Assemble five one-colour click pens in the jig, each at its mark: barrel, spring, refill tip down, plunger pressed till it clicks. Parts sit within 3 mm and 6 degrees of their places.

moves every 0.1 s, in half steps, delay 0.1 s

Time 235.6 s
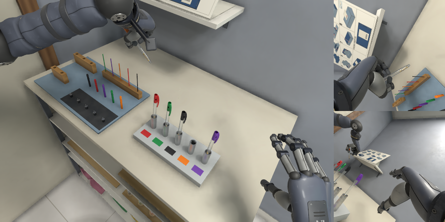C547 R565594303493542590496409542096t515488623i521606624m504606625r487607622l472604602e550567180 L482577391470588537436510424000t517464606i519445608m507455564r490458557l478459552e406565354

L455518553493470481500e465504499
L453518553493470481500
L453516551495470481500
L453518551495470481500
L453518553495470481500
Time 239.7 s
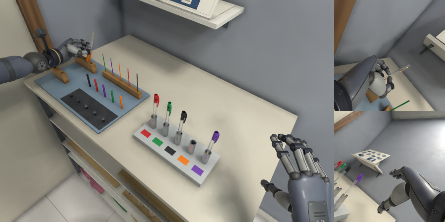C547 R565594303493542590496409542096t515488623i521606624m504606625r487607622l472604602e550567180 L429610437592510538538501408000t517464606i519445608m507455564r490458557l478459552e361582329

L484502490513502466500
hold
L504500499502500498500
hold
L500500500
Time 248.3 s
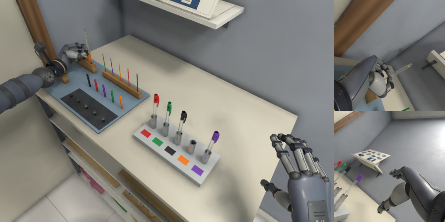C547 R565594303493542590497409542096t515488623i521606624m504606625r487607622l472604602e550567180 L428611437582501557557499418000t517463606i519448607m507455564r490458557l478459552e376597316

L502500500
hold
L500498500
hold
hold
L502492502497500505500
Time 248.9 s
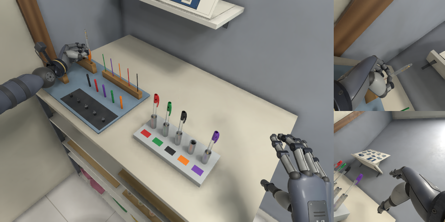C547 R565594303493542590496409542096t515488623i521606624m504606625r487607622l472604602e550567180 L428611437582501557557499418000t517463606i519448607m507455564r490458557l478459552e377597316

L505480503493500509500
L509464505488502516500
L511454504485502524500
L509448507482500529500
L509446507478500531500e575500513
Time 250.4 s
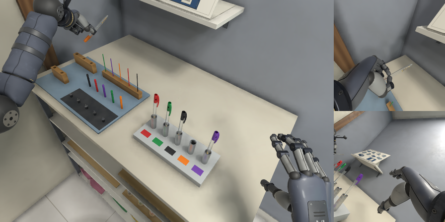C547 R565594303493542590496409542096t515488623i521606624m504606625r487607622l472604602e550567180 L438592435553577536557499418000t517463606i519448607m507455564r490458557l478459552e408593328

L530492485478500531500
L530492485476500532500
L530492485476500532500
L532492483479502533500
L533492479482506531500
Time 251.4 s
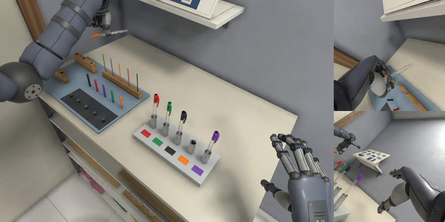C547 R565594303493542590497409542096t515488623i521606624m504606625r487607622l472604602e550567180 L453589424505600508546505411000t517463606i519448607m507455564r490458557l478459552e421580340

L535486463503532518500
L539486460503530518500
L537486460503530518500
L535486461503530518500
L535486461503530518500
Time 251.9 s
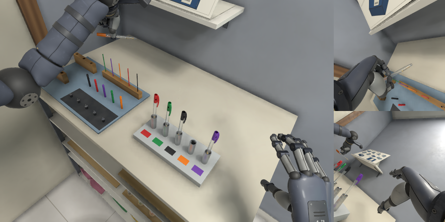C547 R565594303493542590497409542096t515488623i521606624m504606625r487607622l472604602e550567180 L462585413489599512514514402000t517463606i519448607m507455564r490458557l478459552e419583337

L535488461503530518500
L535488461503530518500
L535486461501530518500
L535486461501530518500
L535486463503530518500
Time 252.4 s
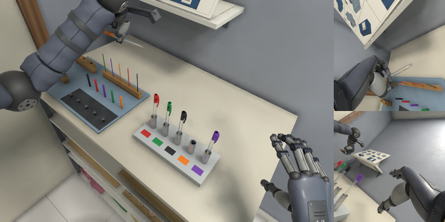C547 R565594303493542590496409542096t515488623i521606624m504606625r487607622l472604602e550567180 L470581404477596519487516402000t517463606i519448607m507455564r490458557l478459552e420584337

L535488463503530518500
L535486461503530518500
L535486461503530518500
L533486461503530518500
L533488461503530518500e505492505
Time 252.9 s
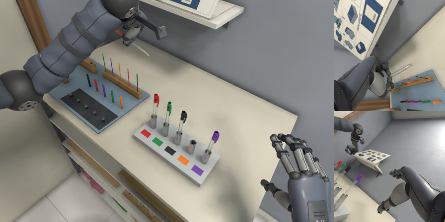C547 R565594303493542590496409542096t515488623i521606624m504606625r487607622l472604602e550567180 L479578394468590529458514410000t517463606i519448607m507455564r490458557l478459552e422583337

L533490461502530516500e505490505
L531490463500530516500
L531492463501530518500
L531492463503530518500
L531494463502528516500
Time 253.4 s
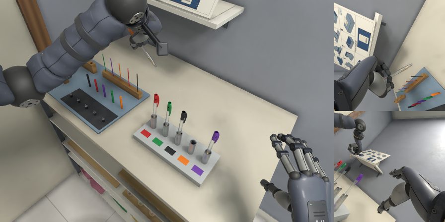C547 R565594303493542590496409542096t515488623i521606624m504606625r487607622l472604602e550566180 L487575384463584541433507426000t517463606i519448607m507455564r490458557l478459552e424581338

L529494463506528513500
L529494461509526509500
L527496462513524504500
L525498464516524502500
L525500466518524501500
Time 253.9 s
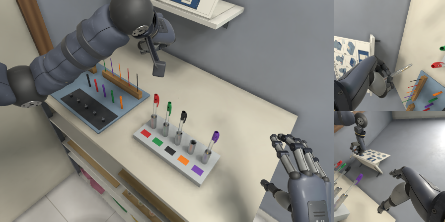C547 R565594303493542590497409542096t515488623i521606624m504606625r487607622l472604602e550566180 L496573374467576556416503446000t517463606i519448607m507455564r490458557l478459552e426580337

L525500466518524501500
L525500464516524500500
L525500464516524500500
L523502466516524500500
L522504469518524501500
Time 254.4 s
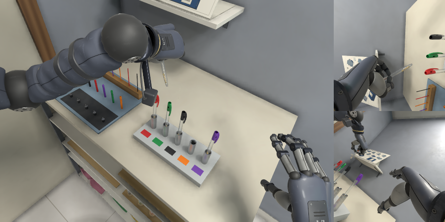C547 R565594303493542590497409542096t515488623i521606624m504606625r487607622l472604602e550566180 L503572365481565573406510467000t517463606i519448607m507455564r490458557l478459552e423583336

L522504469518524501500e485512494
L524504468516524500500e487512494
L524502468516524500500e488508498
L522504469516524500500
L522504469516524500500
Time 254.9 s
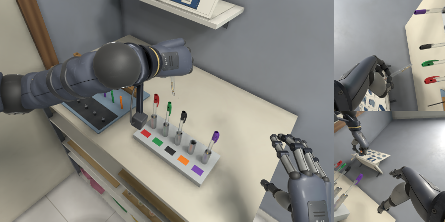C547 R565594303493542590496409542096t515488623i521606624m504606625r487607622l472604602e550567180 L510573357498552585401513490000t517463606i519448607m507455564r490458557l478459552e420585335

L522504470516524500500
L522504470516524502500
L522504470516522502500
L522502470516522500500
L522502472516524500500
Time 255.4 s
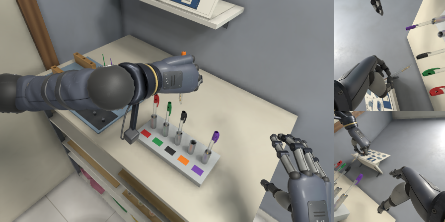C547 R565594303493542590496409542096t515488623i521606624m504606625r487607622l472604602e550567180 L517573349517538591402512514000t517463606i519448607m507455564r490458557l478459552e416585336

L522504472516524500500
L520504473516522500500
L520504473516522500500
L520504473516522502500
L519504475516522502500
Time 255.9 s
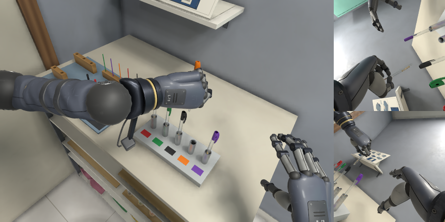C547 R565594303493542590496409542096t515488623i521606624m504606625r487607622l472604602e550567180 L523574341536525590407508535000t517463606i519448607m507455564r490458557l478459552e414584338

L517504479514522500500
L510504488508514499500
hold
hold
hold
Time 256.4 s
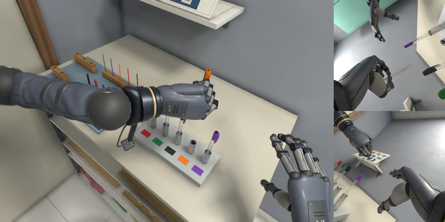C547 R565594303493542590497409542096t515488623i521606624m504606625r487607622l472604602e550567180 L527574337549516586413504549000t517463606i519448607m507455564r490458557l478459552e413583340

hold
L498498500
L498498500502500500500
L498500500
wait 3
L503504493506508501500e494488513
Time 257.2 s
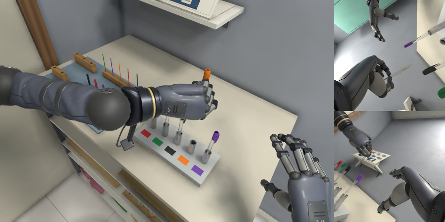C547 R565594303493542590497409542096t515488623i521606624m504606625r487607622l472604602e550567180 L527574337549515586413504549000t517463606i519448607m507455564r490458557l478459552e412583340

L506514489512518500500
L510542484510524499500
L512572482506524497500
L506584489502522498500
L501580496502520498500
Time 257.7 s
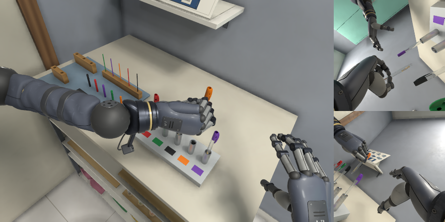C547 R565594303493542590497409542096t515488623i521606624m504606625r487607622l472604602e550566180 L530587333564509576424501564000t517463606i519448607m507455564r490458557l478459552e406585339

L498562498502516498500
L498542498502510498500
L498518500
L500504500500502500500
hold
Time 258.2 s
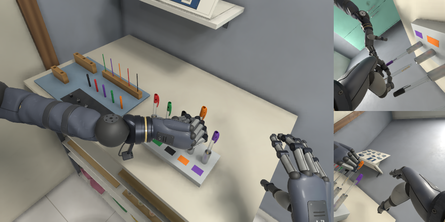C547 R565594303493542590496409542096t515488623i521606624m504606625r487607622l472604602e550566180 L530597332570507571429501570000t517463606i519448607m507455564r490458557l478459552e402589335

hold
L500514500498500500500
L500530500496500503500t501495498
L500546498
L500552500
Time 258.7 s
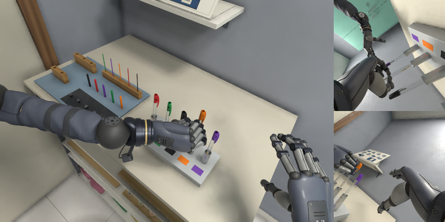C547 R565594303493542590496409542096t515488623i521606624m504606625r487607622l472604602e550566180 L530602332571509570429501571000t518463607i519448607m507455564r490458557l478459552e401591332

L498546500
L500530500
L500516502
hold
hold
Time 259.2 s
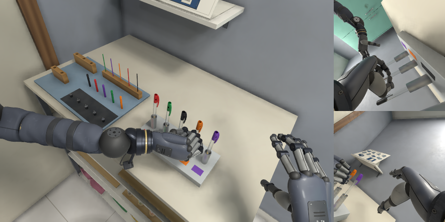C547 R565594303493542590496409542096t515488623i521606624m504606625r487607622l472604602e550566180 L530610332571509570429501571000t518463607i519447608m507455564r490458557l478459552e400596325

L500498502
L498498502
hold
L498500500
L498500498
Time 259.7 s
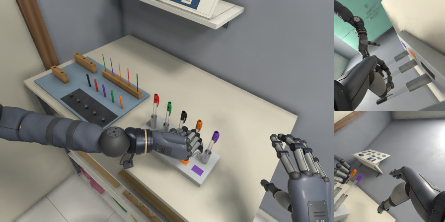C547 R565594303493542590496409542096t515488623i521606624m504606625r487607622l472604602e550566180 L530610333571509570429501571000t518463607i519447608m507455564r490458557l478459552e400596325

L498500498
L497500496
hold
L499500496
hold
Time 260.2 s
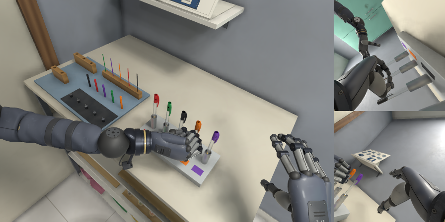C547 R565594303493542590496409542096t515488623i521606624m504606625r487607622l472604602e550566180 L529610332571509570429501571000t518463607i519447608m507455564r490458557l478459552e400596325

L501500496
L503500495
L503500495
L504500497
L504500499
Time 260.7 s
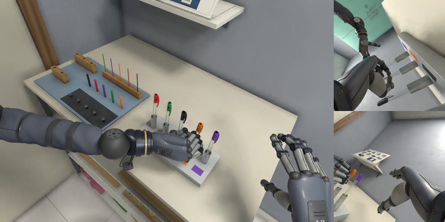C547 R565594303493542590496409542096t515488623i521606624m504606625r487607622l472604602e550566180 L530610331570509570429501571000t517463607i519447608m507455564r490458557l478459552e400596324

L504500501
L504500501
L505500503
L505500503
L503500506
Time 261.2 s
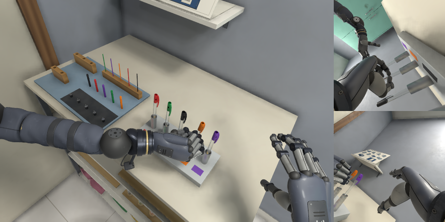C547 R565594303493542590496409542096t515488623i521606624m504606625r487607622l472604602e550566181 L531610332571509570429501571000t517463607i519448607m507455564r490458557l478459552e401596325

L501500506
L499500506
L499500506
L497500505e497498505
L495500505e497498505
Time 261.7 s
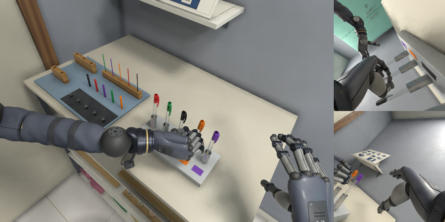C547 R565594303493542590497409542096t515488623i521606624m504606625r487607622l472604602e550566180 L531610333571509570429501571000t518463607i519447607m507455564r490458557l478459552e401596325

L494500503e496500501
L496500501e496500499
L496500499e496500499
L495500497e496502499
L497500496e498502498
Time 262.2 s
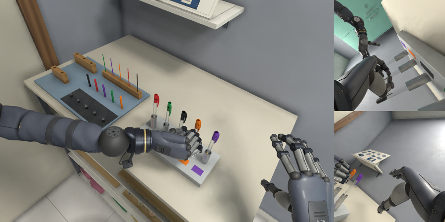C547 R565594303493542590496409542096t515488623i521606624m504606625r487607622l472604602e550566180 L529610333571509570429501571000t518463607i519447608m507455564r490458557l478459552e400595325

L499500496
L499500496
L501500494
hold
L503500495
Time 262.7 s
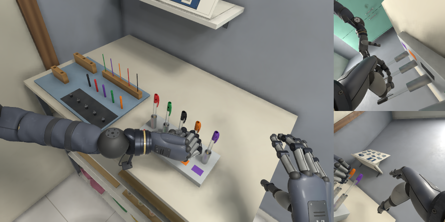C547 R565594303493542590496409542096t515488623i521606624m504606625r487607622l472604602e550566180 L529610332571509570429501571000t518463607i519447608m507455564r490458557l478459552e400596325

hold
L504498497
L504498497
L506500499
L504500501
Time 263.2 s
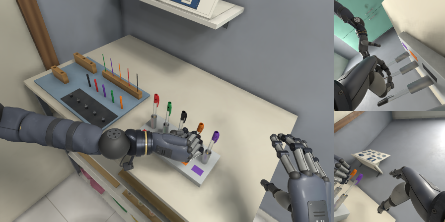C547 R565594303493542590496409542096t515488623i521606624m504606625r487607622l472604602e550566180 L530610331570509570429501571000t517463607i519447608m507455564r490458557l478459552e401596325

L504500501
L503500504
L503500506
L501500506
hold
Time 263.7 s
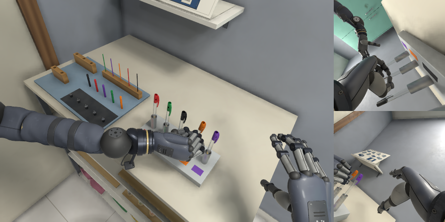C547 R565594303493542590496409542096t515488623i521606624m504606625r487607622l472604602e550566180 L531610332571509570429501571000t517463607i519447607m507455564r490458557l478459552e401595325

L496500503
L494498499
L496490499
L498480498
L500472500
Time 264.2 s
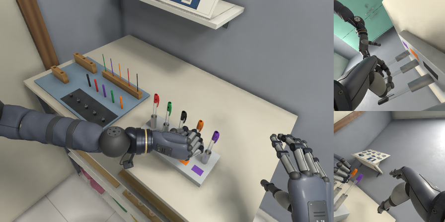C547 R565594303493542590497409542096t515488623i521606624m504606625r487607622l472604602e550567180 L530608332571509570429501571000t518463607i519447607m507455564r490458557l478459552e401595326

L500468502
L500466502
L500464500
L500468498
L498476500
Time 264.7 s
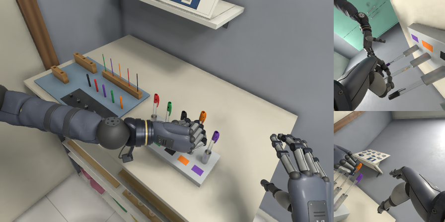C547 R565594303493542590497409542096t515488623i521606624m504606625r487607622l472604602e550566180 L530600332571509570429501571000t518463607i519447607m507455564r490458557l478459552e402590333

L500486500
hold
L500498500
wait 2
L500506500498500500500t501495497m500500501r500500501l501500501
L500514500494500503500m500500502
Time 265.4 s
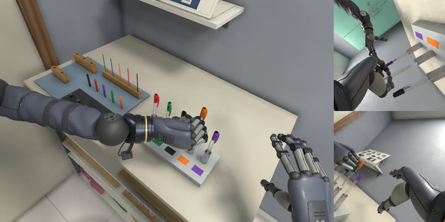C547 R565594303493542590497409542096t515488623i521606624m504606625r487607622l472604602e550566180 L530597332571509570429501571000t518463607i519447607m507455564r490458557l478459552e402588336

L500532500r500500501
L500544500r500500501l500501501
L498546498m500500501
L498536500e496518474
L498528500
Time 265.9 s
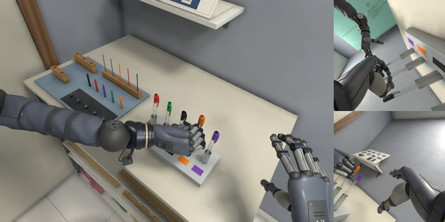C547 R565594303493542590497409542096t515488623i521606624m504606625r487607622l472604602e550566180 L530606332570512570429502571000t518463607i519447607m507456566r490458559l478460554e401592330

L500520500500498500500
L502514498498486500500
L504504497500474500500
L504502497500468500500
L504502497500468500500
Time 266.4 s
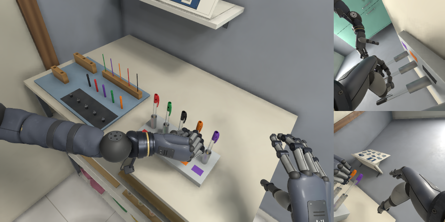C547 R565594303493542590496409542096t515488623i521606624m504606625r487607622l472604602e550566180 L530610332563512576423503564000t518463607i519447607m507456567r490458559l478460554e403596323

L502502498500470500500
L500502500500474500500
L500502500500494500500
L498502500500516500500
L496504503500528500500
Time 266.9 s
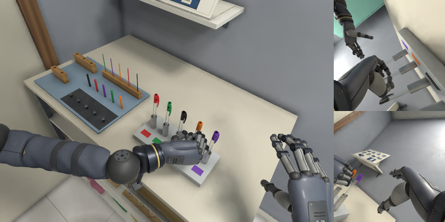C547 R565594303493542590497409542096t515488623i521606624m504606625r487607622l472604602e550566180 L530610332547512587412502547000t518463607i519447608m507456567r490458559l478460554e406600315

L495504505500532500500
L497502505500534500500
L496502503500534500500
L496502503500532500500
L496504503500528500500
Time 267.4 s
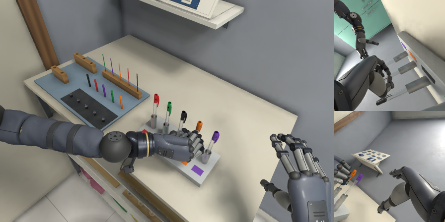C547 R565594303493542590496409542096t515488623i521606624m504606625r487607622l472604602e550566180 L530611332570512570429502570000t518462606i519447608m507456567r490458559l478460554e400595326

L498504502500524500500
L498504502500520502500
L500502502500506502500
L502504502500490500500
L502504498498478500500
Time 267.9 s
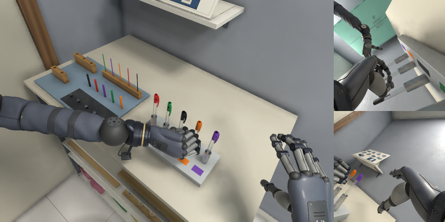C547 R565594303493542590496409542096t515488623i521606624m504606625r487607622l472604602e550566180 L530611332579512560439502579000t518462606i519446608m507456567r490458559l478460554e399593329

L500504498500476500500
L502502498500484500500
Lt501497498
hold
hold
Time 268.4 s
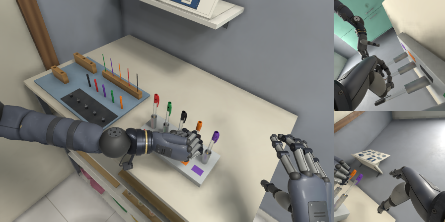C547 R565594303493542590496409542096t515488623i521606624m504606625r487607622l472604602e550566180 L530611332570512570429502571000t518462606i519446608m507456567r490458559l478460554e401595326

L500492500
L500482500t501497499
L500466500i501505497
L500458500t500497499
L500456500m500500499r500500499l501499499
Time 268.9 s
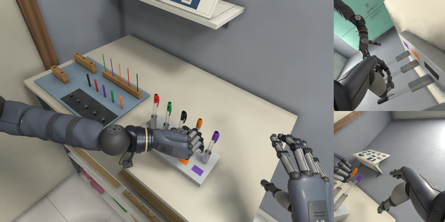C547 R565594303493542590497409542096t515488623i521606624m504606625r487607622l472604602e550566180 L530606332570512570429502571000t518462606i519447608m507456567r490458559l478460554e401591331

L498458500
L498464500e504476530
L500474498m500500499e505482523
L500486500
hold
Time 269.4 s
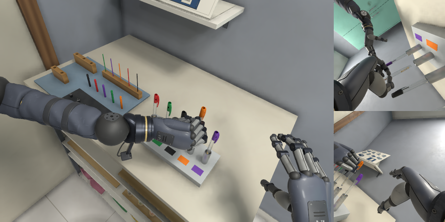C547 R565594303493542590496409542096t515488623i521606624m504606625r487607622l472604602e550567180 L530597332570512570429502571000t518463606i519447608m507456565r490458558l479459553e403586338

Lr500499499l500500499
hold
L500502500
L502514500t500497499
L502528502500500502500t500498499l501500501
L500544500i501504497m500500501r500501501
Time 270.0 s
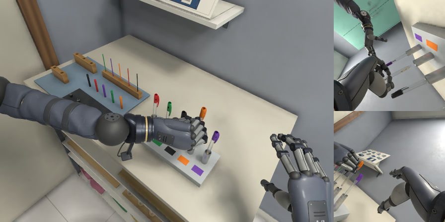C547 R565594303493542590496409542096t515488623i521606624m504606625r487607622l472604602e550567180 L530599332570512570429502571000t518463606i519447608m507456565r490457558l478459552e403587337

L500554500t500498499
L500548498m500500502r500501501l500501501
L500534500i500503498r500500501
L500526500
L500522500
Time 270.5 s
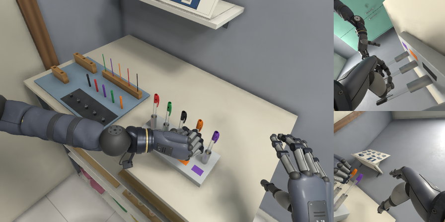C547 R565594303493542590496409542096t515488623i521606624m504606625r487607622l472604602e550567180 L530611332570513570429502571000t517464607i519448607m507456567r490458559l478460554e401594328

L500514500i500502499r500500501l501500501
hold
hold
L498490500t501496498i500503499
L498476500t502495498i501504499r500500499l500500499
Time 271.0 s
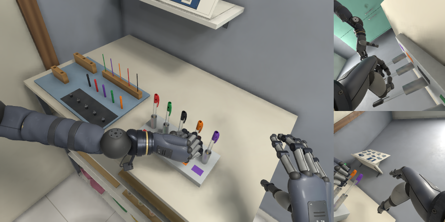C547 R565594303493542590497409542096t515488623i521606624m504606625r487607622l472604602e550567180 L530612332570513570429502571000t517464607i519447607m507456567r490458560l479460555e401595327

L500458500i501504498m500500499r500500498l500499498
L500452500t501495497m500500498
L498456500r500499498
L498468500
L500482500
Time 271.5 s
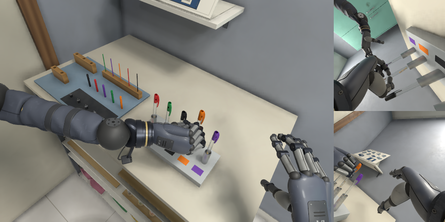C547 R565594303493542590497409542096t515488623i521606624m504606625r487607622l472604602e550567180 L530602332570513570429502571000t517464607i520448607m507456565r490458558l479459553e402590334

L500494500
hold
hold
L500484500500498500500
L502466500500494500500
L502442502502488500500e522476523
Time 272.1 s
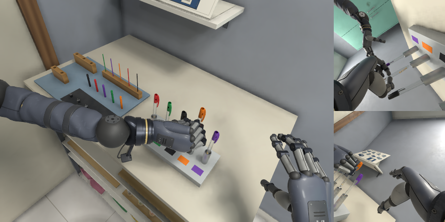C547 R565594303493542590496409542096t515488623i521606624m504606625r487607622l472604602e550567180 L530599332569513571428502570000t517464607i520448607m507456565r490457558l479459553e403587337

L502420502502482500500e530472526
L497404508502478500500e532470526
L490406516502476500500e531474520
L487430522494474499500t501494496i500503499m500500499
L483462523484472500500
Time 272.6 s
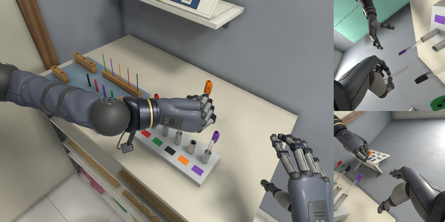C547 R565594303493542590497409542096t515488623i521606624m504606625r487607622l472604602e550566180 L529579335557511581418501558000t517464607i520448607m507456565r490457558l479459553e410581342

L479482525480470499500
L476490530480468499500
L475494534478468499500
L473496538478468499500
L471496539478468499500
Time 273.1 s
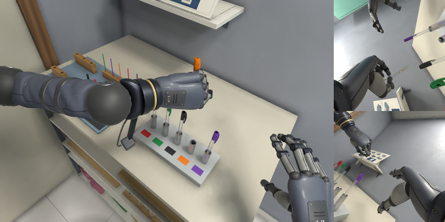C547 R565594303493542590497409542096t515488623i521606624m504606625r487607622l472604602e550566180 L522574343534527590406509532000t517464607i519448607m507456564r490457558l479459553e414583339

L470494541478468499500
L470494541478470499500
L470496541478470499500
L470496541478468499500e516496498
L470496541478468499500e518494499
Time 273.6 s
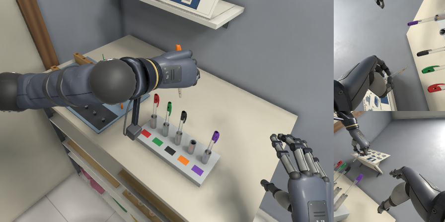C547 R565594303493542590497409542096t515488623i521606624m504606625r487607622l472604602e550566180 L514573353508546589401513502000t517464607i519448607m507456564r490457558l479459553e417585336

L472494541480470499500
L472494541478470499500
L470494543478468499500
L468496545478468499500
L466498545478470501500
